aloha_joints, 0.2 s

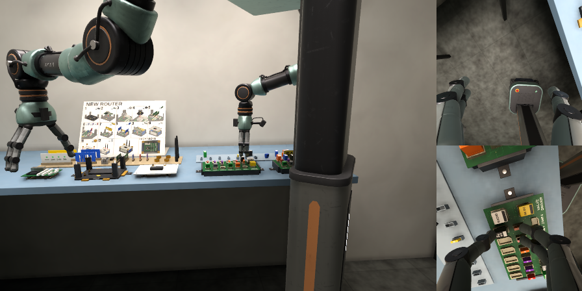R joints -33 30 106 26 -71 -102, 240 -371 76, 1 0 -100, -35 94 -1, 39, tips 0 -31 148, 12 25 147, -12 25 146. L joints 24 0 69 0 -93 90, 546 237 155, 0 0 -100, 0 -100 0, 126, tips 0 75 145, 12 -74 147, -12 -74 147. Torso joints 937. Base. Camera -186 606 334, 48 -85 -21, -87 -49 -1
[0.416, 0.000, 1.204, -0.001, -1.621, 1.571, 1.00, 0.000, 0.075, 0.145, 0.012, -0.074, 0.147, -0.012, -0.074, 0.147, -0.568, 0.524, 1.850, 0.454, -1.240, -1.782, 0.31, 0.000, -0.031, 0.148, 0.012, 0.025, 0.147, -0.012, 0.025, 0.146, 0.937, 0.000, 0.000, 0.000]

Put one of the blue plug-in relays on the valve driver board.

[0.417, -0.001, 1.202, -0.002, -1.619, 1.571, 1.00, 0.000, 0.075, 0.145, 0.012, -0.074, 0.147, -0.012, -0.074, 0.147, -0.602, 0.633, 1.817, 0.551, -1.165, -1.312, 0.27, 0.000, -0.027, 0.145, 0.012, 0.024, 0.147, -0.012, 0.024, 0.146, 0.937, 0.000, 0.000, 0.000]
